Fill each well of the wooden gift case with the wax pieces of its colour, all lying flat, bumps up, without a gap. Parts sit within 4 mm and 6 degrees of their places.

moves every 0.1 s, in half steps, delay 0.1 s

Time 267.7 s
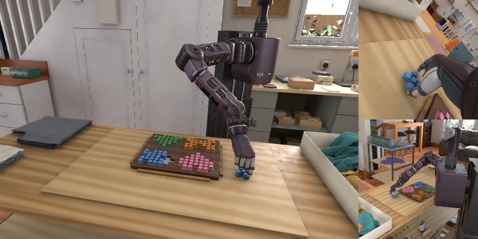C522 R557604400500600500519500402032t513508605i513569605m505537562r492534555l482532550e510520457

R501504502t500498500i500498500
Rt500502500i500494500m500500499r500500499l500501499
Rt501509499i501490499m501500497r500500497l501500498
Rt500511499i501488499
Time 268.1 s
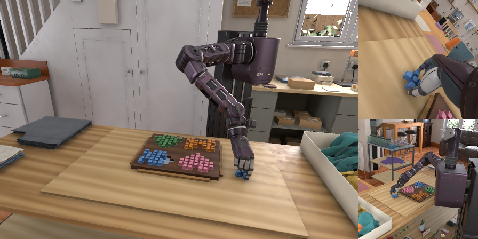C522 R557605400500600500518500402031t513508605i512567606m505537561r492534555l482533549e510521457

Rt500512498i501487498m500500497l501500498
R503496501t500513498i501486498m500500497r500500498l500500498
R503488501r500500498
R503474501t501513499m500500497r500500498l500500498e488500513
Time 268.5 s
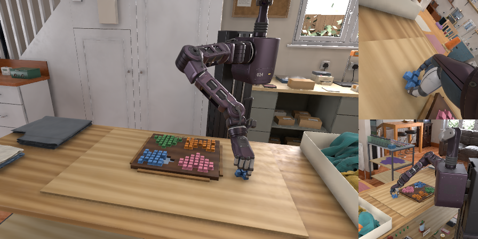C522 R557605400500600500518500402029t512510604i512566605m505537557r492534552l483533547e510521457

R501458502
R489454504m500500498r500500498l500501498
R469462508500504500500m500500498r500500498
R440472517500510500500
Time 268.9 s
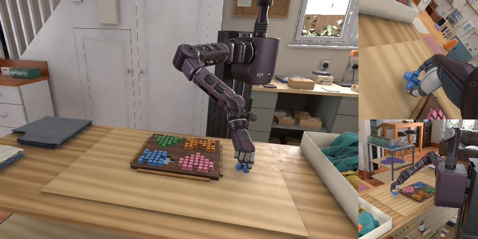C522 R555598400500600500518500402029t513509605i512566605m505537555r492534550l482533545e507520460

R413474524500516500500
R393470528500518500500m500501499r500501499l500501499
R379470531500520500500
R373474533500520500500
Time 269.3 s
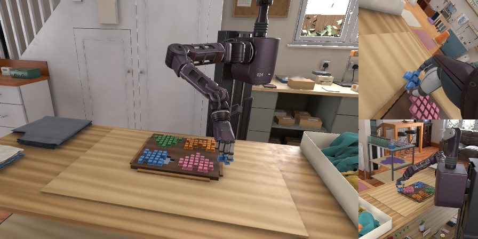C522 R538593404501600500508500400029t513509605i512566605m505537553r492534549l482534544e498520473

R373482533500522500500
R373492533501522502500r499501499l500501499
R373504533501522502500
R381512530501520502500e488500552
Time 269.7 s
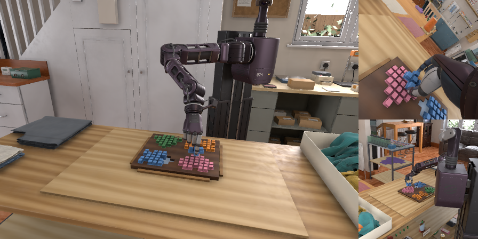C522 R513590411501600500494500400030t513509605i512566605m505538553r492535548l482535543e491521490

R398520525500518500500e493504537
R422522520498514501500
R444522516498510501500
R465520510501506502500
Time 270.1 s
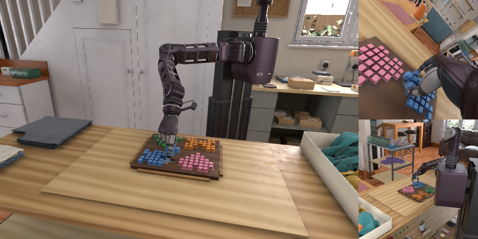C522 R494594416501600500483500401030t513509605i512566605m505538553r491535547l482535543e489521499

R484522504
R498520501
R504514499
hold
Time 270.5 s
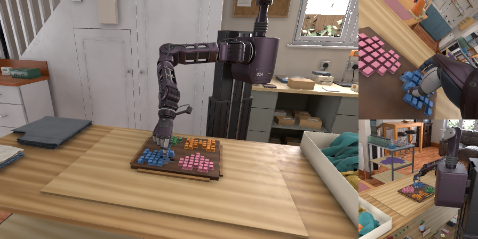C522 R490598416500600500481500402030t513509605i512566605m505538553r491535547l482535543e489521498

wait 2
R503500501
hold
R503506501
R504512499499500498500
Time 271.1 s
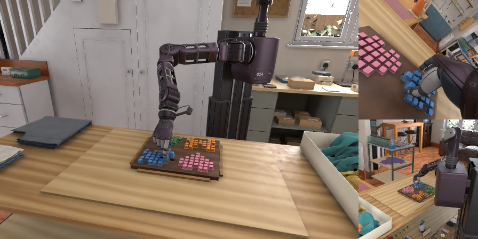C522 R490598416500600500481500402030t513509605i512566605m505538553r491535547l482535543e489521497

R504516499
R504514499
R503512501
R504510499
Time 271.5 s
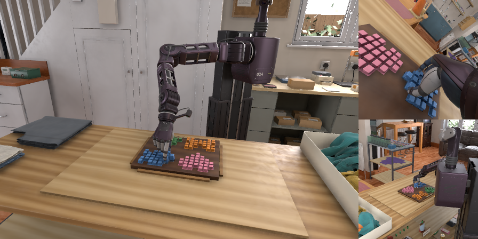C522 R491601416501600500481500402030t513509605i512566605m505538553r491535547l482535543e489522496

R504510499
R503512501
R503510501
R503506501
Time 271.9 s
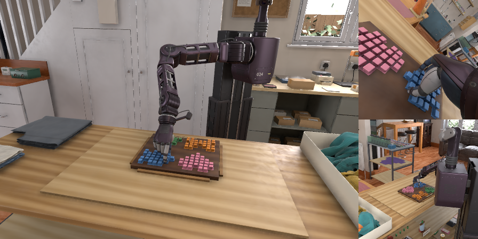C522 R491603416501600500481500402030t513509605i512566605m505538553r491535547l482535543e490522495

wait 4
R502502499
hold
hold
hold
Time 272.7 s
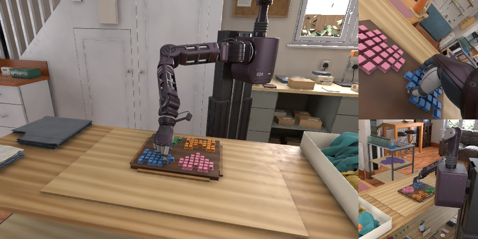C522 R491604416501600500481500402030t513509605i512566605m505538553r491535547l482535543e490522494

R502500499t500507500i501494500
Rt500501500i500500501
Rt500498500i500502500
R504498500t500496500i500504500
R504490500t500490500i500512499m500499502r500500501l500500501
R503480501t500481498i500522498m500500505r500499504l501498504
R503468501t500485498m500500505r500499503l500499503
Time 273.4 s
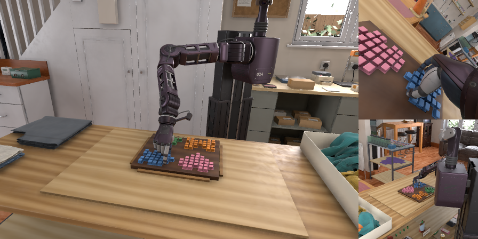C522 R491603416501600500481500402041t512502605i512574606m505537554r491535548l481535543e490522494

R501458502i500510498m500500505r500499505l501498504
R489454515500496500500m500500504l500500503
R473454534500490500500m500499504r500500504e492488550
R455444559500484500500r500500502l500500501
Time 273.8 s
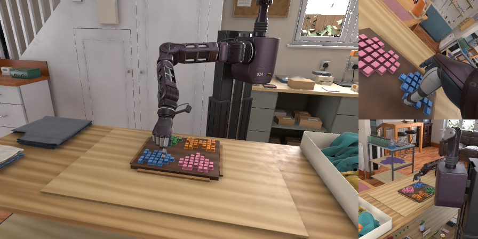C522 R489596418501600500483500402059t513490603i512587605m505537560r491534553l482534548e489520498

R441432575498478501500r500500502l500500501
R431424587499474503500e500490597
R425424592501470502500e507512598
R422434597500468500500
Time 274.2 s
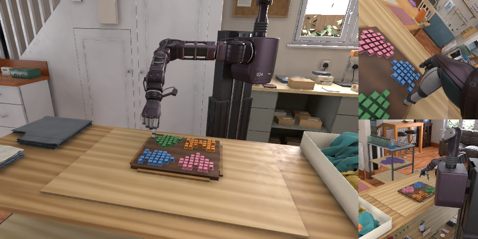C522 R477583432500600500497500400059t512489603i512586605m505536562r491534555l482534549e488516515

R424450595500468500500
R424472595500468500500
R425492592500470500500
R434510582500474500500
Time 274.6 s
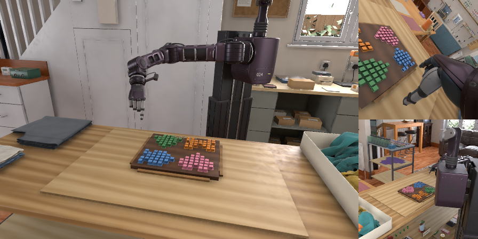C522 R461574451501600500518499402059t512489603i512586605m505536562r491534555l482534549e490521529

R446522569501478502500
R460528550503482503500
R473526534503488503500
R488516518
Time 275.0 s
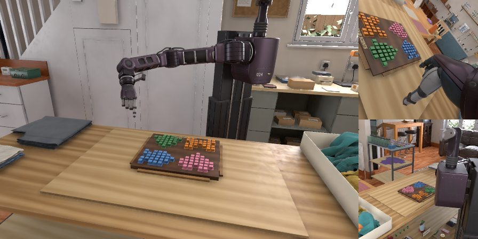C522 R451578464501600500531499405059t512489603i512586605m505536562r491534555l482534549e491527529

R497506508500498500500
R503500501
hold
hold
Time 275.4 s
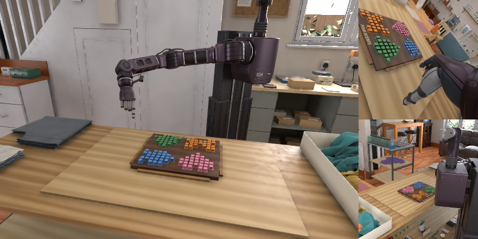C522 R450580466501600500533499406059t512489603i512587605m505536562r491534555l482534549e490528528

hold
hold
R503498497
hold
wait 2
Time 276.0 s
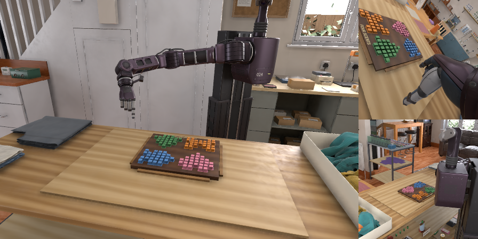C522 R450580465501600500533500406060t512489603i512587604m505536562r491534555l482534549e490528528

hold
hold
hold
hold
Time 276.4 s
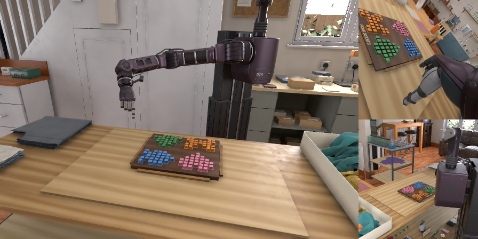C522 R450580465501600500533500406060t512489603i512587604m505536562r491534555l482534549e490528528

hold
hold
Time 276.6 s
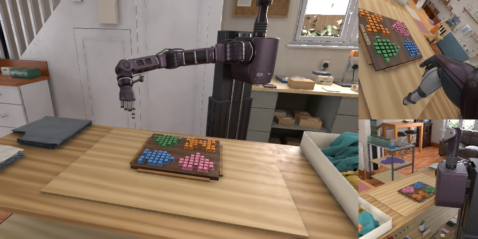C522 R450580465501600500533500406060t512489603i512587604m505536562r491534555l482534549e490528528

hold
hold
hold
hold
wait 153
done
